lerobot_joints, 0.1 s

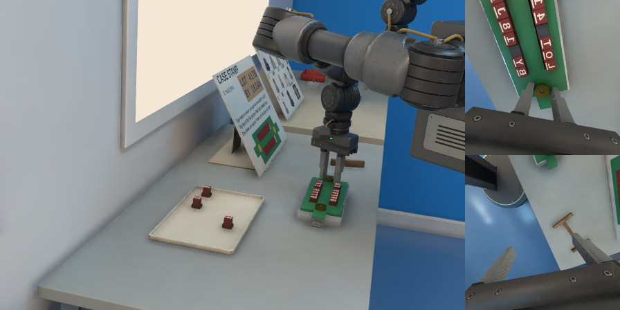R joints 127 30 -112 123 -70 25 70, 440 -200 252, 0 0 -100, 93 37 0, 104. L joints 95 2 -110 106 -69 -1 109, 426 22 45, 0 -1 -100, 100 10 0, 32. Torso joints 767. Camera -448 1227 561, 68 -66 -31, -68 -73 7
{"right_j1.pos": 126.7, "right_j2.pos": 29.7, "right_j3.pos": -111.9, "right_j4.pos": 123.3, "right_j5.pos": -70.2, "right_j6.pos": 24.7, "right_j7.pos": 69.9, "right_grip.pos": 95, "left_j1.pos": 94.6, "left_j2.pos": 1.7, "left_j3.pos": -110.1, "left_j4.pos": 106.0, "left_j5.pos": -69.3, "left_j6.pos": -1.1, "left_j7.pos": 109.0, "left_grip.pos": 29, "t1.pos": 767.2}

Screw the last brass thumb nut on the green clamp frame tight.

{"right_j1.pos": 126.6, "right_j2.pos": 29.6, "right_j3.pos": -111.9, "right_j4.pos": 123.3, "right_j5.pos": -70.1, "right_j6.pos": 24.5, "right_j7.pos": 70.0, "right_grip.pos": 95, "left_j1.pos": 93.1, "left_j2.pos": 2.1, "left_j3.pos": -108.3, "left_j4.pos": 105.7, "left_j5.pos": -71.4, "left_j6.pos": -2.0, "left_j7.pos": 140.9, "left_grip.pos": 29, "t1.pos": 768.8}
